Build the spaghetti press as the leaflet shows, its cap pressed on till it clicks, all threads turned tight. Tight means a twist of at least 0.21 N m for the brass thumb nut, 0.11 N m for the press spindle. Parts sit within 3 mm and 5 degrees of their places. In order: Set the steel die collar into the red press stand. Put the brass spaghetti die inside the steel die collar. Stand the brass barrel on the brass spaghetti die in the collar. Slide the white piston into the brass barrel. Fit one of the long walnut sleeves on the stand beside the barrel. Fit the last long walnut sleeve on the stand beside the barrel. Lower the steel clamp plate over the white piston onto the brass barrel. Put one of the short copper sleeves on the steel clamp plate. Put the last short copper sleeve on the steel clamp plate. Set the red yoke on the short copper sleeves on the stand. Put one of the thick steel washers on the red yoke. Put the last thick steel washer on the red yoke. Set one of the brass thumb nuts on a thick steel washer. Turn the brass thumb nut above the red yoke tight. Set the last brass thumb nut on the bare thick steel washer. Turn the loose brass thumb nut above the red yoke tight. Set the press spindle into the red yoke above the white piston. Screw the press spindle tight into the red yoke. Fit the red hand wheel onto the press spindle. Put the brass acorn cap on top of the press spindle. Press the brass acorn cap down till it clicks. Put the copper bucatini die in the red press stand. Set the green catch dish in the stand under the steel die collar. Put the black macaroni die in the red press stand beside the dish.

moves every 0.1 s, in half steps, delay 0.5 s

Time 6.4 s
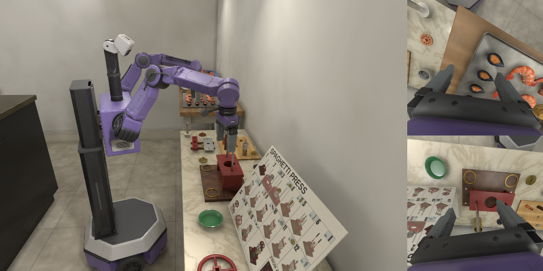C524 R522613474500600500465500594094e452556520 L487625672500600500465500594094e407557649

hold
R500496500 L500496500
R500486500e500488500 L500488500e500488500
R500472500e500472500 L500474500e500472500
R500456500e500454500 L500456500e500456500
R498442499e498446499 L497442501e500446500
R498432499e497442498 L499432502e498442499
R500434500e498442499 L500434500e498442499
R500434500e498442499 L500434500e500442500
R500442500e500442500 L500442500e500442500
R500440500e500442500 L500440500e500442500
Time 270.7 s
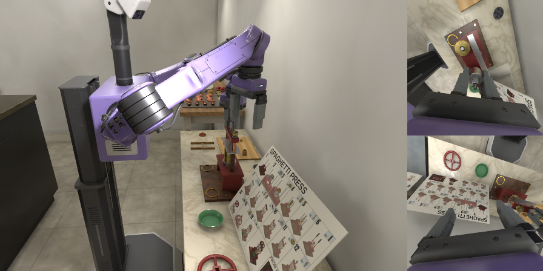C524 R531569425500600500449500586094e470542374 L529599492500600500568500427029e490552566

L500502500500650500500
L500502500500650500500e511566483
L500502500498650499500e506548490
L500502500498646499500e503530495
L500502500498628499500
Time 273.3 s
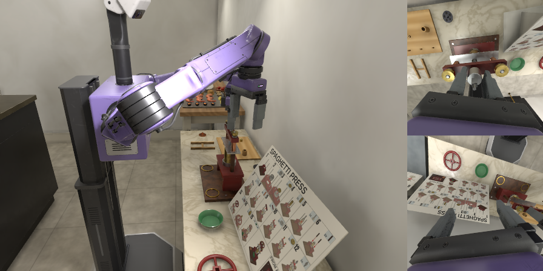C524 R531569425500600500449500586094e470542374 L529600492500600500500500400038e491555566

L500500500500352500500e475446484
L500500500500352500500
L500498500500352500500e472446478
L500498500500350500500
L500498500500350500500e468450473
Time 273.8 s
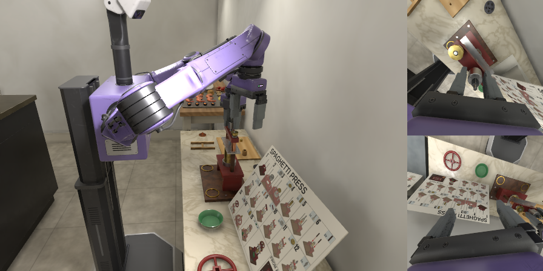C524 R531569425500600500449500586094e470542374 L529600492500600500585500447038e487544565

L500500500500352500500
L499500502498352499500
L499498502498352499500e464454463
L499498502500352500500
L500498500500352500500
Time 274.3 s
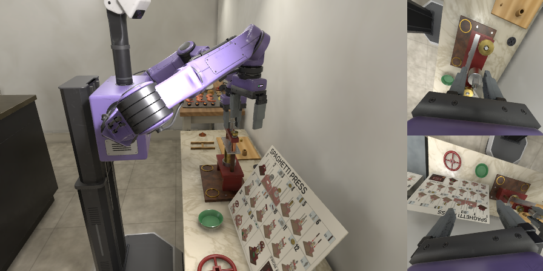C524 R531569425500600500449500586094e470542374 L529600492500600500590500544038e481533560

L500500500500352500500e462466451
L500500500500352500500
L500500500500352500500
L500498500500356500500
L502498501498374499500e469482455
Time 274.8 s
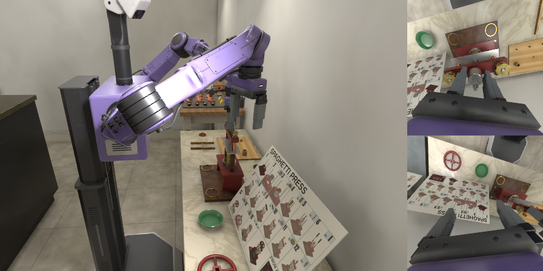C524 R531569425500600500449500586094e470542374 L529600492500600500510500599038e474524552

L500498500498408499462
L500500500500482500500
L500500500500556500500
L499500502500612500500
L500502500500638500500e539522555
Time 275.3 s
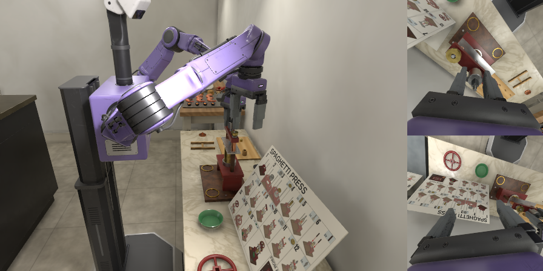C524 R531569425500600500449500586094e470542374 L529600492500600500422500562038e466519541

L500502500500646500500
L500502500500650500500
L500502500500650500500e542538554
L500502500500650500500
L500502500500648500500
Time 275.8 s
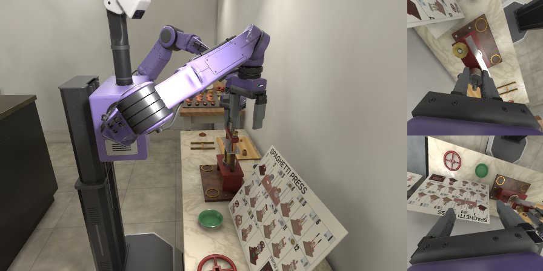C524 R531569425500600500449500586094e470542374 L529600492500600500427500569029e468520544

L501502498500648500500e539548543
L501502498500648500500
L501502498500648500500
L501502498500648500500e534554533
L501502498500648500500
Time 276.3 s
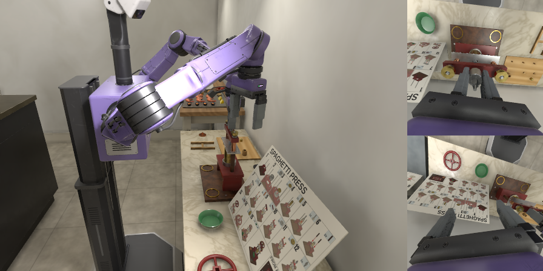C524 R531569425500600500449500586094e470542374 L529600492500600500520500598029e476527555

L499502497500648500500e532560527
L499502497498648499500
L499502497498648499500e528560520
L499502497500648500500
L499502497500650500500e523560512
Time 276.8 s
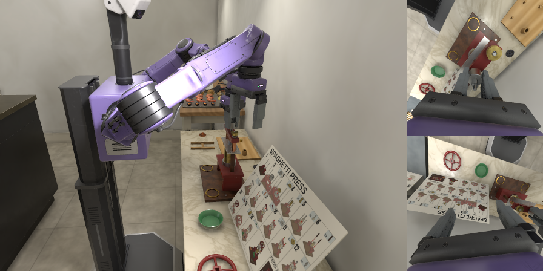C524 R531569425500600500449500586094e470542374 L529600493500600500597500526029e483536562

L499502497500650500500
L498502499500650500500e522566509
L497502498500648500500
L497502498500648500500e518564502
L498502499500648500500
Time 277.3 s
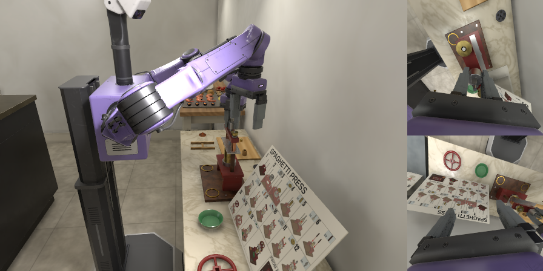C524 R531569425500600500449500586094e470542374 L529601493500600500580500440029e488547565

L498502499500650500500e514568497
L498502499500650500500
L497502501500650500500
L497502501500644500500e510562485
L497502501500626500500
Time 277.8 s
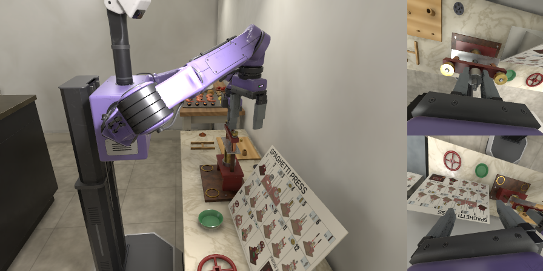C524 R531569425500600500449500586094e470542374 L529601492500600500491500400029e492559566

L497502501500600500500
L499502502500564500500
hold
hold
hold
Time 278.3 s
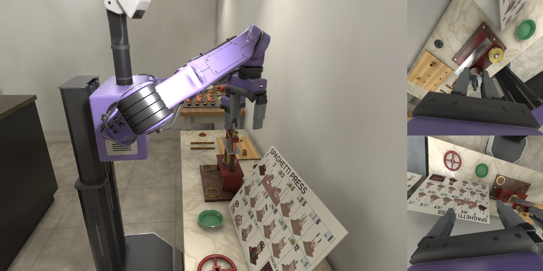C524 R531569425500600500449500586094e470542374 L529601492500600500408500462029e494571564

hold
L499502502500456500510
L499502502500410500509e497464508
L499502502500370500500
L498498499500356500500e493442512
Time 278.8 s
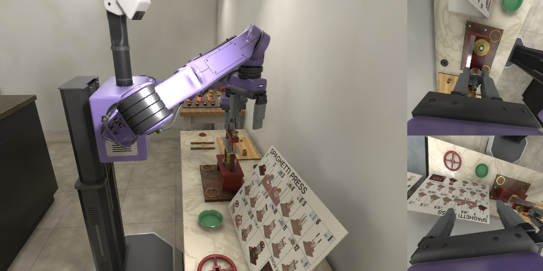C524 R531569425500600500449500586094e470542375 L529601492500600500401500489029e494574563

L498498499500352500500
L498498499500352500500e489444510
L500500500500352500500
L502500501498352499500e486442503
L502498501498352499500
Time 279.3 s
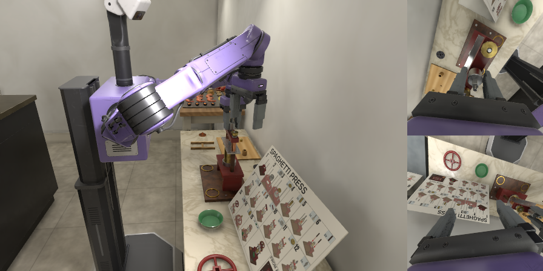C524 R531569425500600500449500586094e470542375 L529601492500600500415500447038e493568565

L500498500498350499500e481440500
L499498502499350502500
L500500500499352502500e481446493
L500500500499352502500
L500500500500352500500e478448486
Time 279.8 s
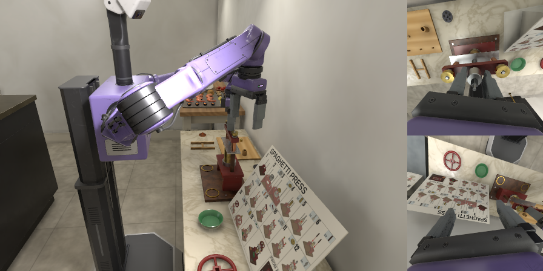C524 R531569425500600500449500586094e470542374 L529601492500600500510500401038e491556566

L500498500500352500500
L499498502500352500500e475448480
L500498500500352500500
L499498502500352500500
L500500500500352500500e470448469
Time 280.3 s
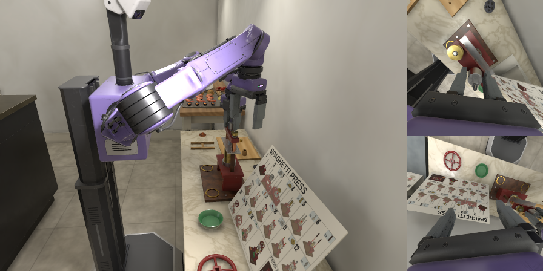C524 R531569425500600500449500586094e470542374 L529601492500600500590500456038e487544565

L500500500500352500500
L500500500499352502500
L502498501499352502500e465456462
L502498501500352500500
L502498501500352500500e464462456
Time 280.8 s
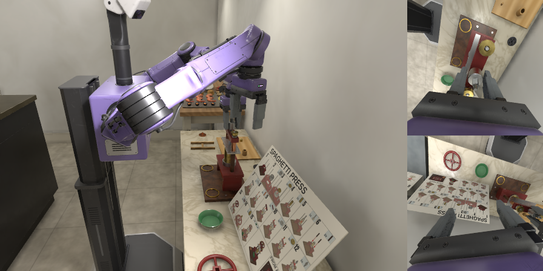C524 R531569425500600500449500586094e470542374 L529601492500600500590500544038e481533560

L500500500500352500500
L500500500500352500500
L499500502500352500500e462472448
L499498502500354500500
L500498500500374500500
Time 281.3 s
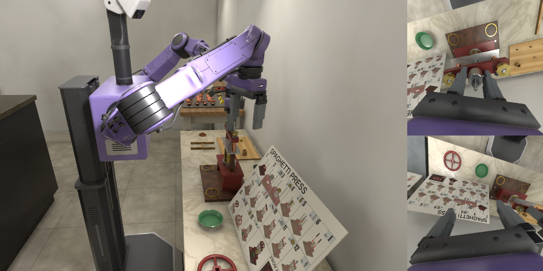C524 R531569425500600500449500586094e470542374 L529601492500600500501500600038e474525552

L500498500500406500462
L500500500500482500500
L500500500500556500500e516508527
L500502500500614500500
L501502503500638500500
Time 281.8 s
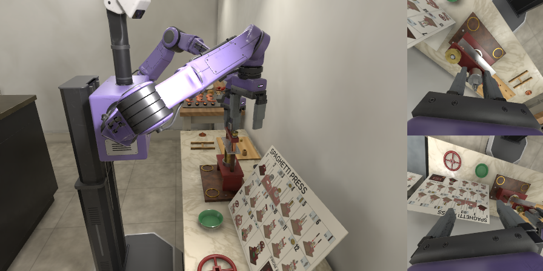C524 R531569425500600500449500586094e470542374 L529601492500600500422500562038e467519542

L501502503500646500500e539528558
L502502501500648500500
L502502501500650500500
L503502499500648500500e541542552
L503502499500648500500
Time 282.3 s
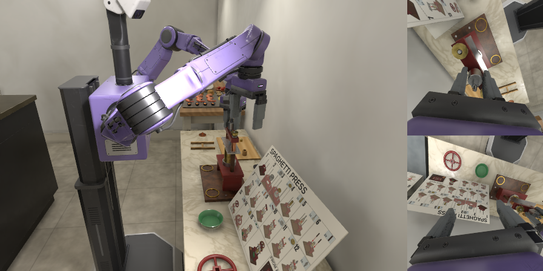C524 R530569425500600500449500586094e470542374 L529601492500600500435500576029e469520545

L503502499500648500500
L503502499500648500500e536550541
L502502497500648500500
L502502497500648500500
L502502497500650500500e533558530
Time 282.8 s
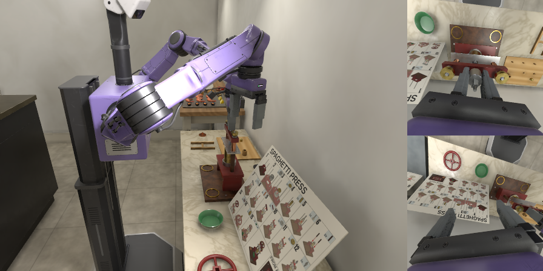C524 R530569425500600500449500586094e470542374 L529601492500600500520500598029e476527555

L500502496500650500500
L500502496500650500500
L500502496500648500500e527560517
L498502496500648500500
L498502496500648500500e525566513
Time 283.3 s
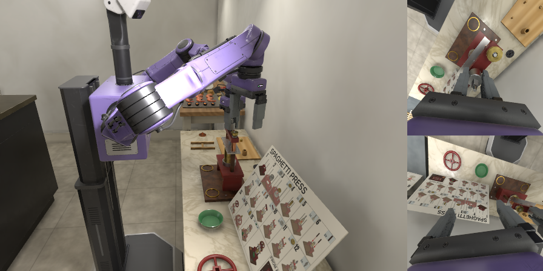C524 R531569425500600500449500586094e470542374 L529601493500600500593500536029e483536562

L498502496500650500500
L498502496500650500500
L497502498500650500500e520562503
L497502498500648500500
L497502498500648500500e516568501
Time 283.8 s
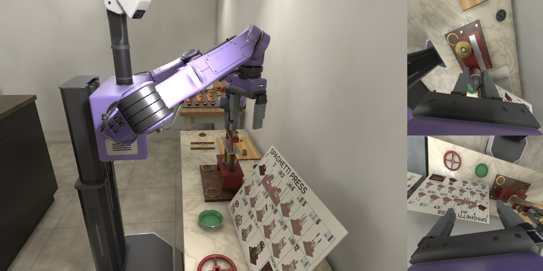C524 R531569425500600500449500586094e470542374 L529602493500600500580500440029e488548566

L496502500500648500500
L496502500500650500500e514564490
L496502500500650500500
L497502501500646500500e510564485
L497502501500628500500
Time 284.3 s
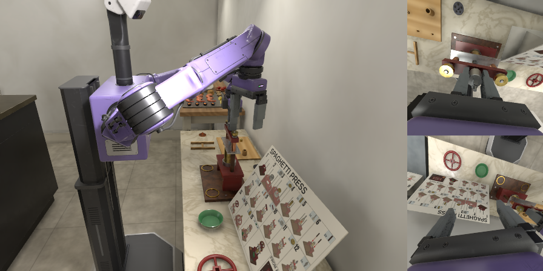C524 R531569425500600500449500586094e470542374 L529602492500600500482500402029e492560567

L497502501500602500500
L499502502500564500500
hold
L499502502500512500500
hold
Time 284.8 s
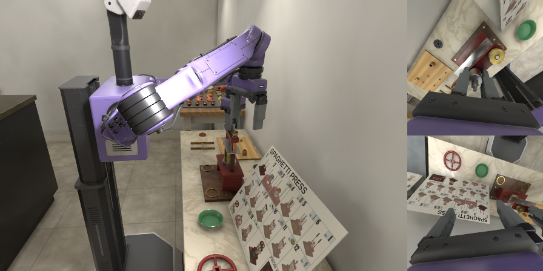C524 R531569425500600500449500586094e470542374 L529602492500600500411500454029e494571564

hold
hold
L499500502
hold
hold
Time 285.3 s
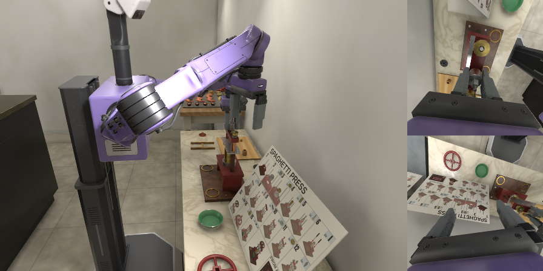C524 R530569425500600500449500586094e470542374 L529602492500600500401500489029e494574563

hold
L499500502500454500510
L499502502500410500509e496466514
L499502502500370500500
L499500502500356500500e493442512
L500500500500352500500
L500498500500350500500e487442509
L500498500500350500500
L499498502500352500500e485444505
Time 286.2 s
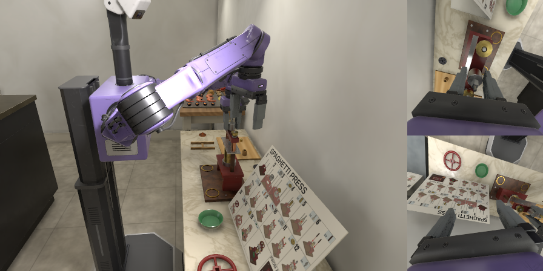C524 R531569425500600500449500586094e470542374 L529602492500600500407500464038e494570565

L499500502498352499500
L500500500500352500500e482442498
L500500500500352500500
L500498500500352500500e480444490
L500498500500352500500
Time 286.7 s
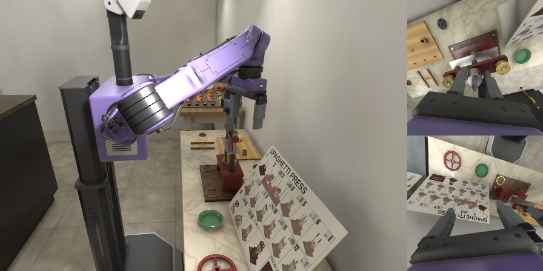C524 R531569425500600500449500586094e470542374 L529602492500600500490500400038e491558566

L500498500500352500500
L500500500500352500500e475446484
L500500500500352500500
L500500500500352500500
L500498500500350500500e471448475
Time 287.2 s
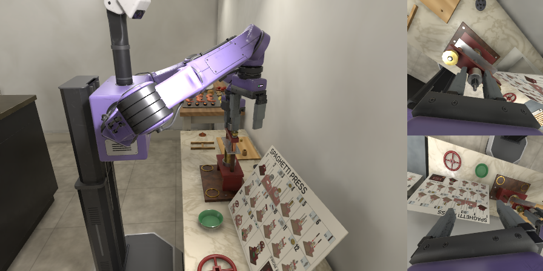C524 R531569425500600500449500586094e470542374 L529602492500600500572500431038e488547565

L500498500498350499500
L499498502500352500500
L499500502500352500500e466454464
L499500502500352500500
L500500500500352500500
